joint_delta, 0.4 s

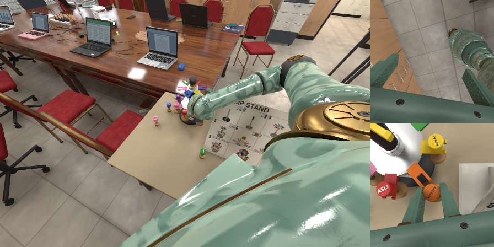R joints 72 64 -101 123 66 -103 -28, 408 -362 919, 35 -40 -85, -75 -67 0, 26. L joints 121 2 56 113 1 135 1, 170 502 1313, 0 0 -100, 0 -100 0, 110. Torso joints 391. Base. Head -37 53. Camera 108 -45 1420, 49 -36 -79, -60 -80 0

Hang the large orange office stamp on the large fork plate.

R506487512448501535452490 B500500500
